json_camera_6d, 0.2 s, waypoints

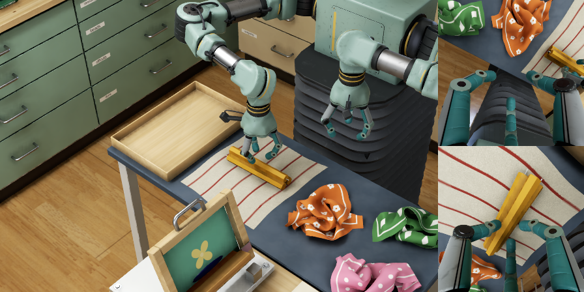R 108 21 1881, 5 75 66, 68 -51 53, 35, tips 0 -28 146, 21 12 145, -21 12 145. L 315 -43 1722, 5 75 66, -95 23 -18, 60, tips 0 38 147, 33 -19 147, -32 -19 147. Base. Camera 1324, -5 -75 -66
{"right": {"position": [0.108, 0.021, 1.881], "rotation": [-0.734, -0.421, 0.533, 0.678, -0.509, 0.531], "gripper": 0.035, "thumb": [0.000, -0.028, 0.146], "index": [0.021, 0.012, 0.145], "middle": [-0.021, 0.012, 0.145]}, "left": {"position": [0.315, -0.043, 1.722], "rotation": [0.292, 0.623, -0.726, -0.955, 0.232, -0.185], "gripper": 0.060, "thumb": [0.000, 0.038, 0.147], "index": [0.033, -0.019, 0.147], "middle": [-0.032, -0.019, 0.147]}, "base": [0.000, 0.000, 0.000]}

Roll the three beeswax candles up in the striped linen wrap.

{"right": {"position": [0.102, -0.007, 1.873], "rotation": [-0.734, -0.422, 0.533, 0.678, -0.511, 0.529], "gripper": 0.039, "thumb": [0.000, -0.029, 0.146], "index": [0.024, 0.014, 0.146], "middle": [-0.024, 0.014, 0.146]}, "left": {"position": [0.315, -0.043, 1.722], "rotation": [0.292, 0.622, -0.727, -0.955, 0.233, -0.184], "gripper": 0.060, "thumb": [0.000, 0.038, 0.147], "index": [0.033, -0.019, 0.147], "middle": [-0.033, -0.019, 0.147]}, "base": [0.000, 0.000, 0.000]}
